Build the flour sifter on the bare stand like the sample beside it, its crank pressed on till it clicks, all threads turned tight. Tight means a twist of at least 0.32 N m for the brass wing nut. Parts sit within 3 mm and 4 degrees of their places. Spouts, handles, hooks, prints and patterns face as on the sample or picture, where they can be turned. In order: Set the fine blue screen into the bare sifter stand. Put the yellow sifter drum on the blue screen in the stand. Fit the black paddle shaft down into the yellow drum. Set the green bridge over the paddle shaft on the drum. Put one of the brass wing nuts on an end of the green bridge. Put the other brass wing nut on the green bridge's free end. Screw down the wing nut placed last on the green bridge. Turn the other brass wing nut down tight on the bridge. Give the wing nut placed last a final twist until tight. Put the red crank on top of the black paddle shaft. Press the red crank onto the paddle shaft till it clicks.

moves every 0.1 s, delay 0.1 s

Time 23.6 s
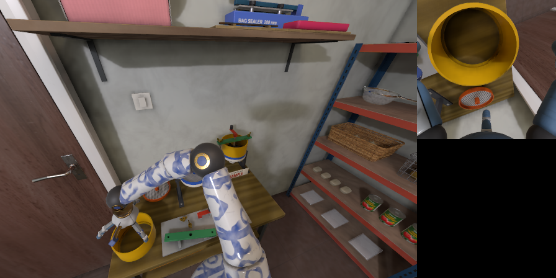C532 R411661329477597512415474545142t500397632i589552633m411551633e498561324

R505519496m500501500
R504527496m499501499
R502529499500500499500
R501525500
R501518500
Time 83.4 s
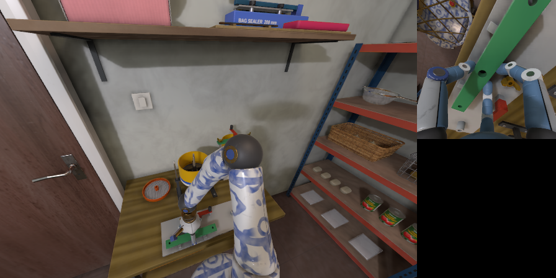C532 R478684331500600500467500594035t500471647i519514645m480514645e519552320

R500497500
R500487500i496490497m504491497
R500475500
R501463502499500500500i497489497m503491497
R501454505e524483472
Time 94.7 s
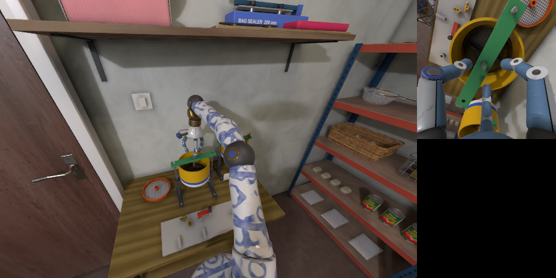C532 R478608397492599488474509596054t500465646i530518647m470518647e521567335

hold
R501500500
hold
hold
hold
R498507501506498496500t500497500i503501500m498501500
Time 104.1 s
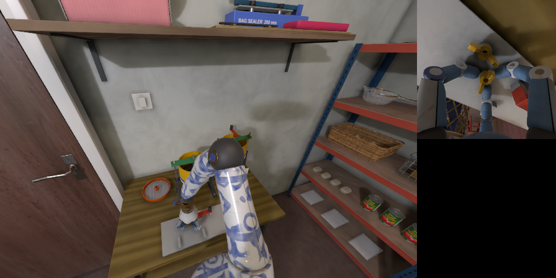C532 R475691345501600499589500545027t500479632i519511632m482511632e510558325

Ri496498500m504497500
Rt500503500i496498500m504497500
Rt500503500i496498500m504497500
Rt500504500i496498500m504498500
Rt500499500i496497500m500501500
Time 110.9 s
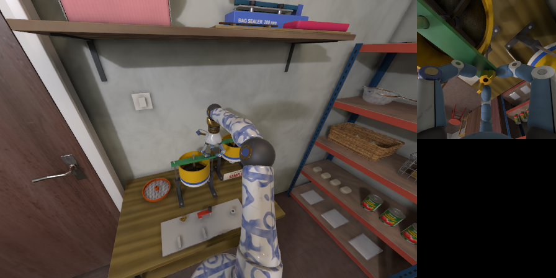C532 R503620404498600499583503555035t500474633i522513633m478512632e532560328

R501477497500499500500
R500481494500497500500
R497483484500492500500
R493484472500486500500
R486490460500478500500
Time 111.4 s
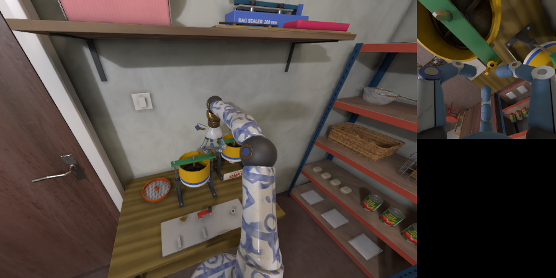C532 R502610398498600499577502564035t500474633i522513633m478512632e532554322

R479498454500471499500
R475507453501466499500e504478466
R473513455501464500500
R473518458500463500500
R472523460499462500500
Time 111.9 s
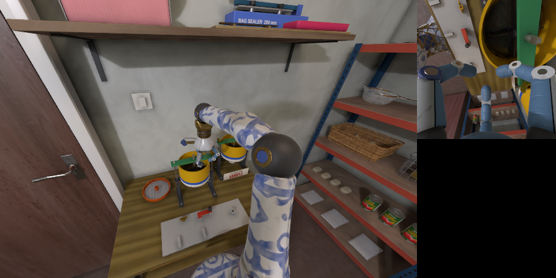C532 R490614374499600500527500596035t500474633i522513633m478512632e533543305

R472528463500464500500
R473532466500467500500
R475536469500472500500e500501502
R476539473500479500500
R478543478500488500500
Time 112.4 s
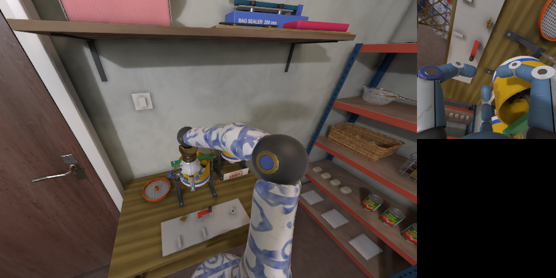C532 R476632357500600500472500596035t500474633i522513633m478512632e531542303

R479546481
R482548486
R485549490
R487551494e489519531
R489552498500500501500
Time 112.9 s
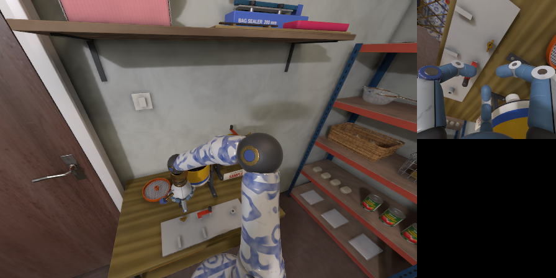C532 R468655350501600500469500595035t500474633i522513633m478512632e526547313

R492549502
R495543504
R498534503
R500526502
R501514500
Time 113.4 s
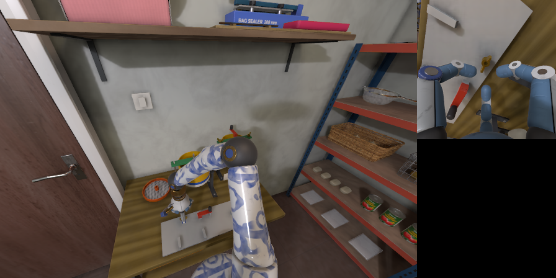C532 R465679350500600500468500595035t500474633i522513633m478512632e519559328

hold
R500499500
hold
hold
hold
R500511500
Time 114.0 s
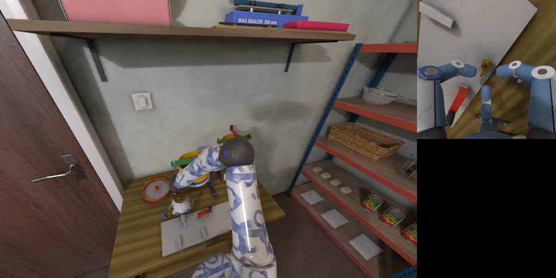C532 R465680351500600500469500595035t500474633i522513633m478512632e518559328

R500521501499499499500
R500522501e495515513
R501517501
R501513500
R500510499
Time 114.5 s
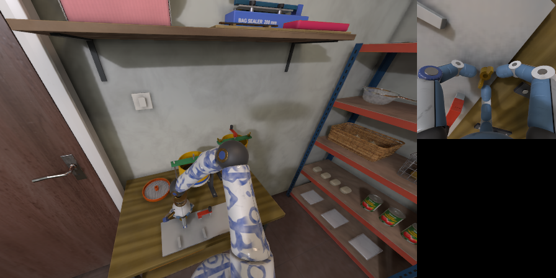C532 R465689351501600499468501595035t500474633i522513633m478512632e515565333

hold
hold
hold
Rt500504500i498498500m502499500
Rt500506500i496497500m504498500
hold
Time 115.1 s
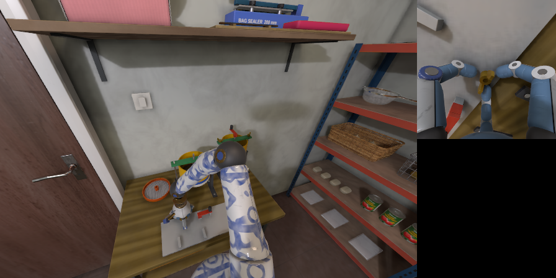C532 R465691351501600499468501595032t500477632i521512632m479512632e515566334

Rt500504500i496498500m504498500
Ri496498500m504498500
Rt500503500i496498500m504498500
Rt500503500i496498500m504498500
Rt500503500i496498500m504498500
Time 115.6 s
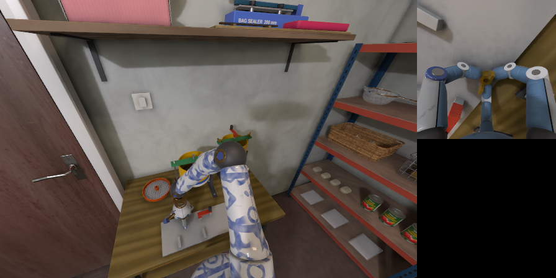C532 R465691351501600499468501595019t500482632i515509632m484509632e515566334

Rt500498500i496497500m504498500
R500501501t500498500i496497500m499500500
Rt500501499i500499499m501499499
Rt500505498i498499498m503498498
Ri498499498m505497498
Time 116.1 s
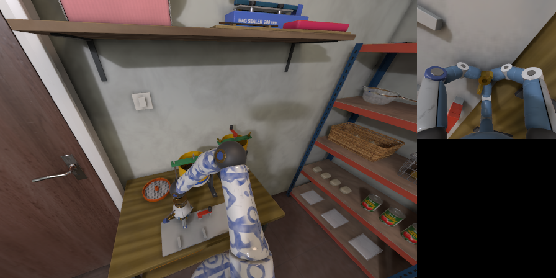C532 R465691351500600499468501595016t500481632i512507632m486508632e515566334

Ri497498498
hold
Rm503497498
hold
R500499500
R500492499
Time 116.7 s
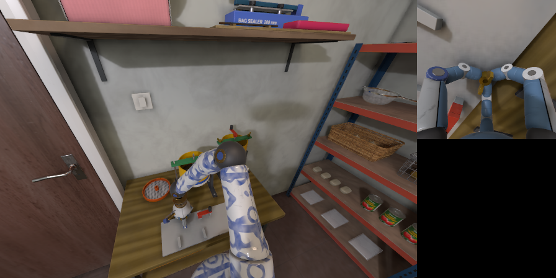C532 R465691351501600499468501595014t500483632i512507632m487508632e515566334

R501483498500499500500
R504476494500497500500
R507470490500494500500
R509461489500490500500
R509453490500486500500e524475474
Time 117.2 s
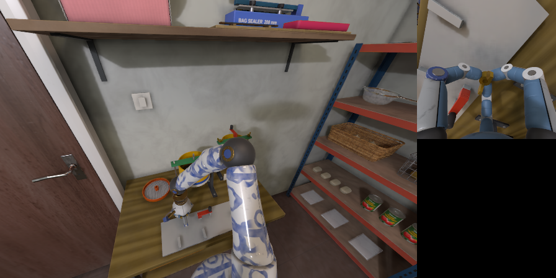C532 R468677347500600500460500592014t500483632i512507632m487508632e521557325

R508448494500483500500e525478474
R506446499500481499500e523481474
R503446505500480499500
R500447510500480499500
R498448516500481499500
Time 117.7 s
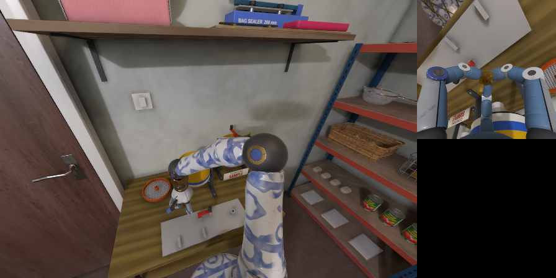C532 R470652347501600501435500576014t500483632i512507632m487508632e530548314

R496449520499483499500e508500499
R493451524499486500500m503496497e504504507
R492455528500490500500e498507511
R489458532e491509516
R487461535500498499500e485513521
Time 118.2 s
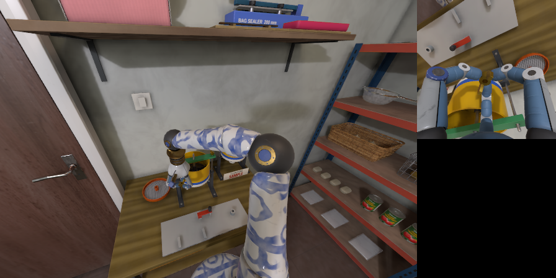C532 R466625361501600501418500557014t500483632i512507632m487507632e532549315

R485466539e479517526
R482471542500500500500e473522528
R480480544e467526530
R479490543e462530528
R482500536
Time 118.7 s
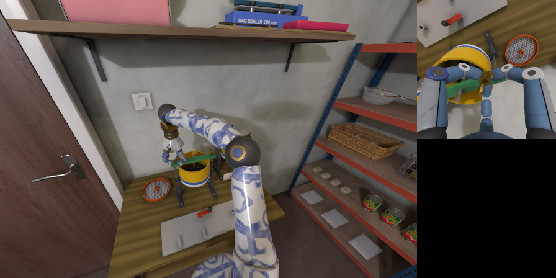C532 R458612380501600500417501556014t500483632i512507632m487507632e521557326

R486506526
R492511514
R497513505
R500509501
hold
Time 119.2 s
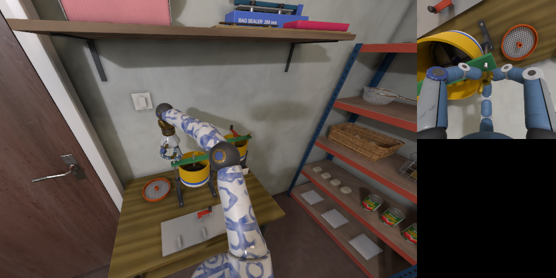C532 R453616389501600501417501556014t500483632i512507632m487507632e511567333

hold
Ri498499499m502496498
R500500500
R499502498498500499500
R499504496497500498500
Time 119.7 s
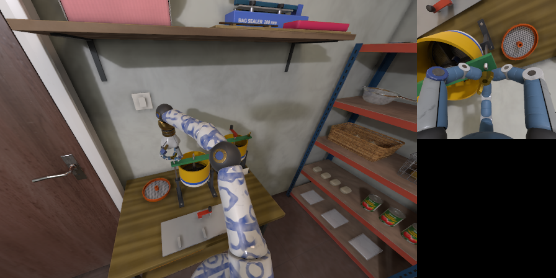C532 R453616389501600501417501556015t500483632i512507632m487507632e511567333

R499505497497500499500
R500505498
R500504499
R500503500
R500503500
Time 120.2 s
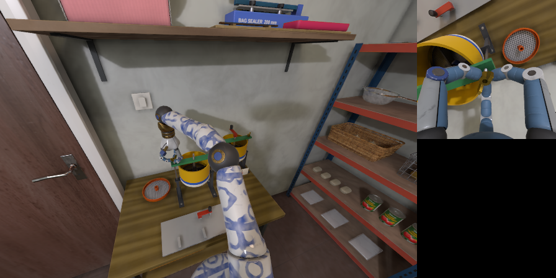C532 R452619388503600497417504556015t500483632i512507632m487507632e510568334

R500504500
R500505500
R500505500
R500504500
hold
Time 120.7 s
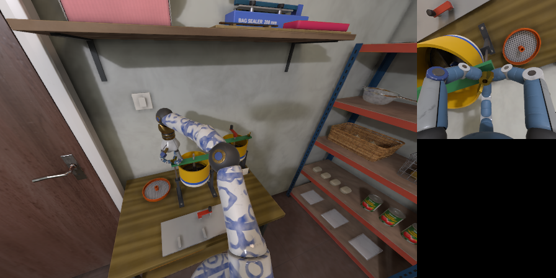C532 R452621388503600497417504556015t500483633i512507632m487506632e511568335

R500500500
Ri499498499m503497498
Rt500503498m502498498
Rt500501500i500499500m501499500
Rt500499500i500501500m499500500
R500500500500500499500t500499500i501501500m499501500
Rt500498500i502501500m498501500
Rt500497500i503501500m497501500
Rt500494500i507503500m494503500
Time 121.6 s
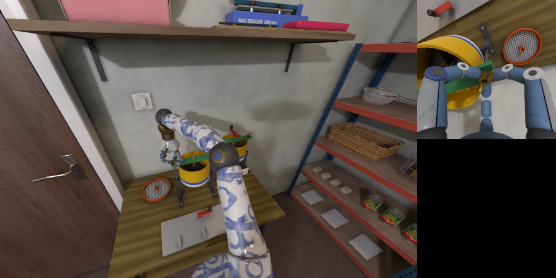C532 R452622388503600498417504556019t500481633i513508632m485508632e510568335

Rt500494499i508504500m493504500
R500499500m495504500
hold
hold
Rt500500501
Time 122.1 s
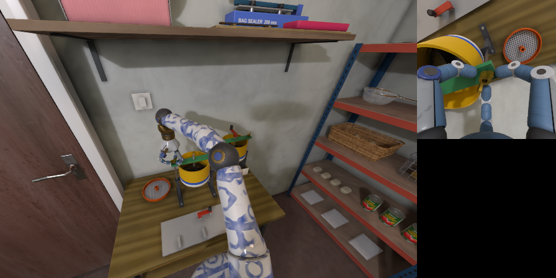C532 R452621388503600498417504556034t500474632i521512632m478512632e510568335

R500498500
R500491500
R501482499
R501474499
R501471500
R500475500
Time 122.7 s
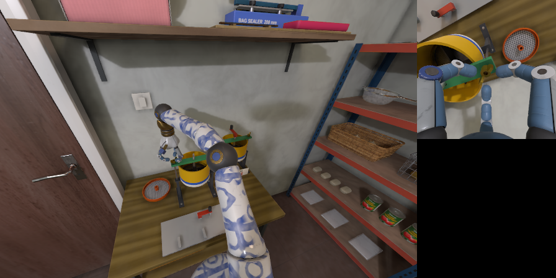C532 R452613388503600498417504556035t500474633i521512632m478512632e507567333

R500481500
R500489499
hold
hold
R500500500
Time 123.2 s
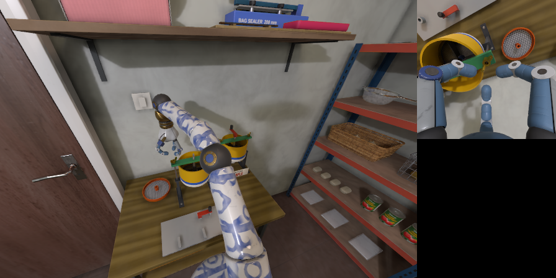C532 R452606388503600498417504556035t500474633i521512632m478512632e504568332

Ri501501501m499501501
Rt500489506i510506507m490506507
Rt500462511i534520513m466520513
Rt500438503i558533504m442534504
Rt500435489i561535489m439535489
Rt500457485i541524483m459524483
Rt500478488i520511487m480511487
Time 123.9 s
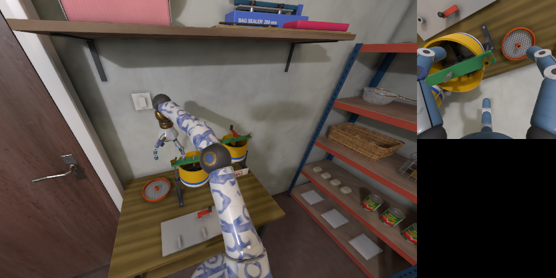C532 R452606388503600498417504556142t500413639i576544642m424544642e504568332

Ri507504494m493504494
hold
Rt500503503i498499502m503499502
R496499498499496501500t500510508i492495505m508495505
R492498497499490501500t500511509i489494508m511494508
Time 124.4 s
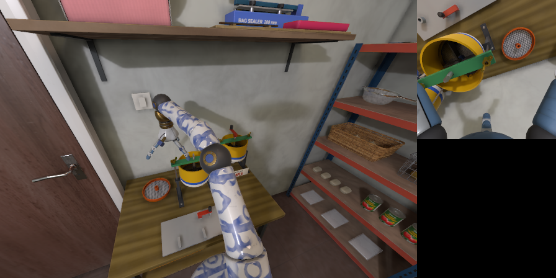C532 R452606388503600498417504556142t500394630i594554630m406554630e504568332

R488498496500485501500t500512509i490494507m510494508
R487498494500482501500t500512509i490495508m510494508
R487497494500479501500t500511507i491495507m509494507
R488498494500476501500t500511507i489493508m512493508
R487499494500475501500t500509504i488493506m511494506
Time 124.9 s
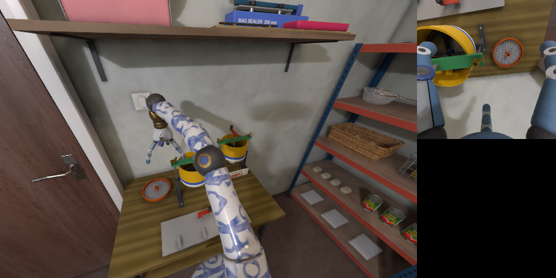C532 R445605385502600498403503522142t500414644i577545643m423544643e499569332

R487499494500474501500t500507502i489493504m511494504
R487499495500474501500t500506500m504498501e491506501
R487500495500474501500t500504500i496498500m504498500
R488502495500475501500t500499500i495498502m505497502
R487503494500475501500t500509504i480489503m521488503
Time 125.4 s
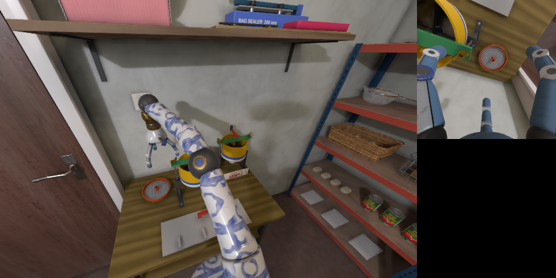C532 R438605382501600498403501475136t500423647i565537647m434538647e494572332

R488504494500477501500t500502500i499500500m501500500
R489505495500480501500t500511502i489493502m511494502
R491506496501484501500t500497498i510506498m490506498
R494508497501487500500i508505498m492504498
R497509499500491500500m491505497
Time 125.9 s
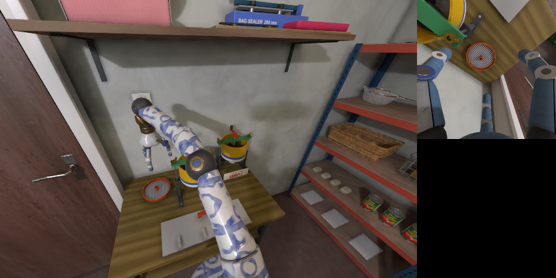C532 R433608379500600499416500446123t500428648i559534649m441534649e492572331

R499509500
R500505500500499501500
hold
R501500500500500500500
R500500500
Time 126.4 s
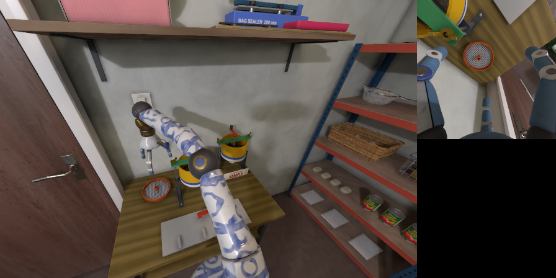C532 R433611379500600499420499440135t500425647i565538647m435538647e494572332

hold
R500500500
R499506501
R498511501501500500500
R499512501
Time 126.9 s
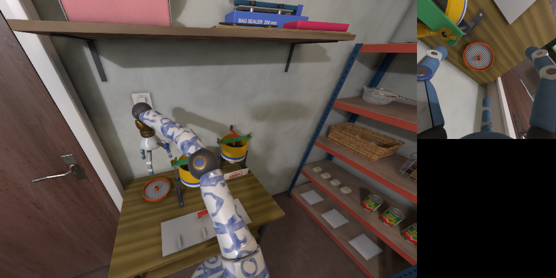C532 R433613380500600499420500441135t500425647i565538647m435538647e495573333

R501509500
R506505503
R511501506
R517499504e516497505
R519499500e522494504
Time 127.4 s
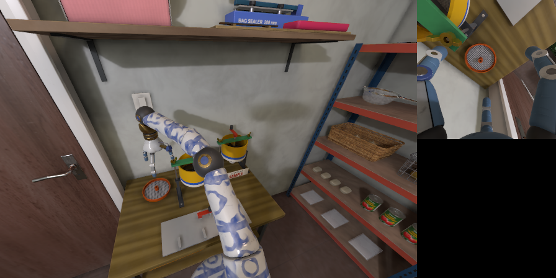C532 R437616381500600499420500441135t500425647i565538647m435538647e501572334

R518499491
R514499482
R504499476t500498499
R491499477
R480500486
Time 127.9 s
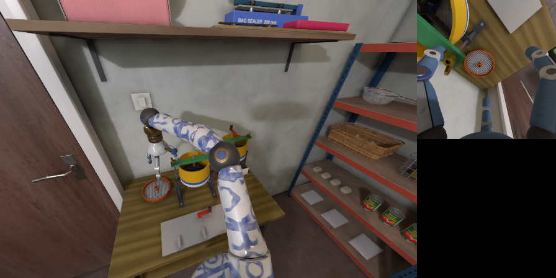C532 R440616373500600500420500440137t500421645i565538647m435538647e509566332

R476500497t500504501
R479500510t500506502
R485501520t500507502
R498502524
R512501522
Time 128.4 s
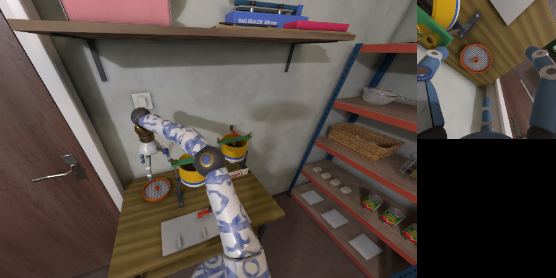C532 R433616378501600499419500441132t500428647i565538647m435538647e498572333

R521500512t500498500
R524500501t500496499
R520499489t500494499e530487500
R512499479t500494499
R499499475t500496499
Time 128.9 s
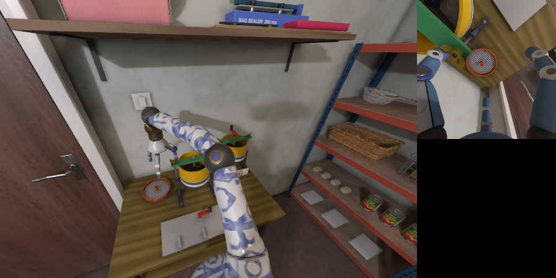C532 R441616378500600500420500440134t500425647i565538647m435538647e507569334

R487499478
R479500489t500502500
R476500501t500505501
R481501514t500506502
R488501524t500507502
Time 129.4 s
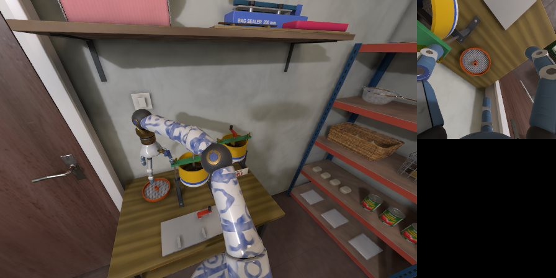C532 R433616374501600499419500442136t500422646i565538647m435538647e501569333

R503502524
R516501518
R523499507
R523499497t500496499
R518499485t500494499e529486498
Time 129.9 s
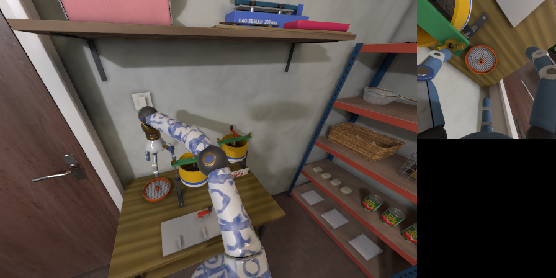C532 R440616380500600500420500440132t500428647i565538647m435538647e505570334

R508499476t500495499e522487496
R495499476t500496499
R483500482
R477501494t500503501
R476500505t500506502
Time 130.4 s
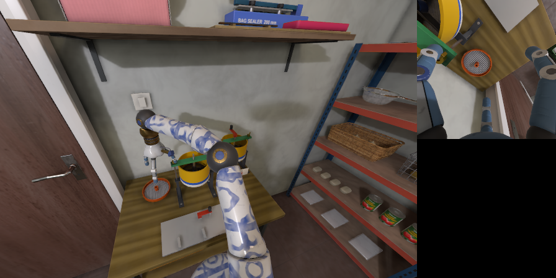C532 R437616372501600499419500441139t500418645i565538647m435538647e506567333

R483500517t500508502
R490501527501497500500t500510503
R506503524t500504501
R519500515
R525499503
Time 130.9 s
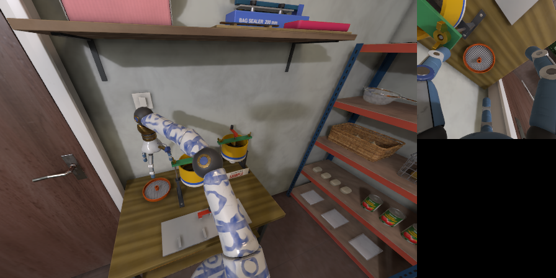C532 R435617380501600499419500441132t500430648i565538647m435538647e498573334

R522499492t500495499
R515499481t500493498e528485497
R504499474
R490499477t500498499
R480500485
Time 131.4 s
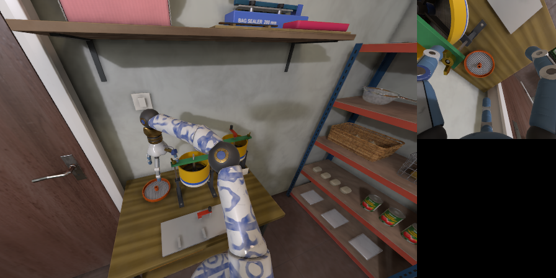C532 R440617373501600500420501440138t500420645i565538647m435538647e509566333

R476500499t500503501
R478500510t500505502
R485501518t500507502
R495503520
R503501516
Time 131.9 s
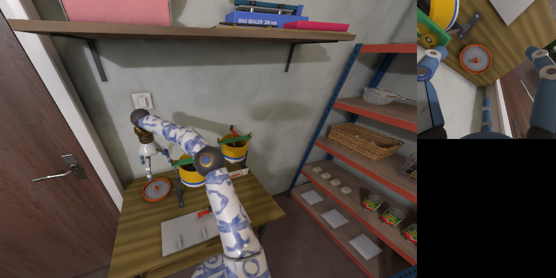C532 R432617377501600499419500441133t500427647i565538647m435538647e498572333

R505499510t500498500
R503496505t500497500
R502492502t500495499
R501488501
R501486500t500494498
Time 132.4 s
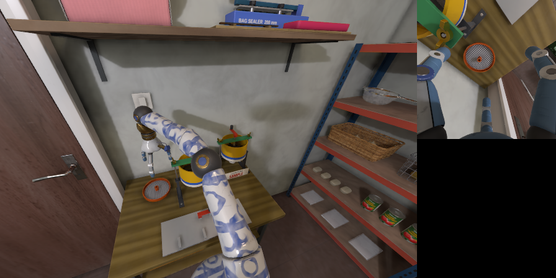C532 R433614380501600499420500441132t500428648i565538647m435538647e496573333

R501488500t500493498
R500492501t500496499
R499496500t500501500
hold
hold
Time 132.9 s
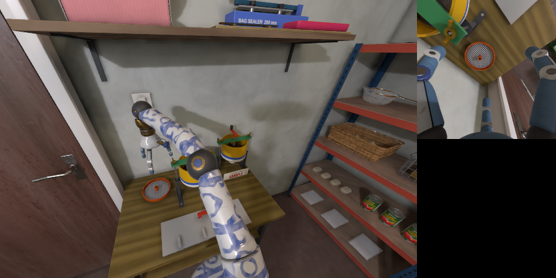C532 R433611380501600500420500440135t500424646i565538647m435538647e493573332

hold
R508497502500497500500t500506500i496497499m505497500
R517494504500494500500t500512500i491495499m510494500
R528492505500488500500t500512501i491494500m510494500
R534492506500483500500t500508500i490494500m510494500e533491505
R540491508500478500500t500505500i489493500m510494500
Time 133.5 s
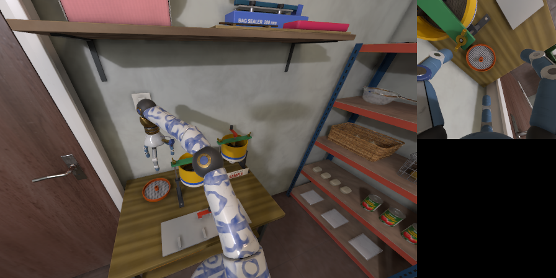C532 R441608382501600500428501431113t500436647i556532647m444532647e504569333

R543491509499475500500t500504500i490494500m510494500
R543491508499474500500t500506500i489494500m510494500
R543492508500474500500t500507500i489494500m510494500
R544494508500478500500t500508500i491495500m509495500
R544495508500484500500t500509500i496497500m504498500e532496499
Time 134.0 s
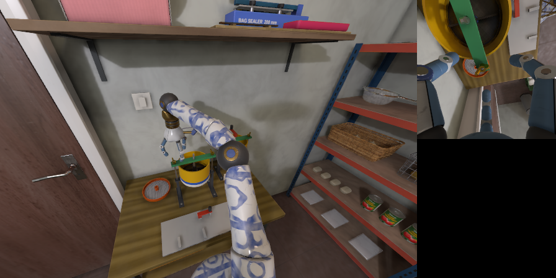C532 R461604386501600500461500408086t500444647i541524647m458524647e519565333

R543496508499491500500t500509500i497498500m504498500e530498498
R543498508t500510500e528498497
R542501508t500507499i488493498m512493498e528499495
R540505507t500501500i499500500m501499500e526500495
R532509506500500499500t500501500e522501496
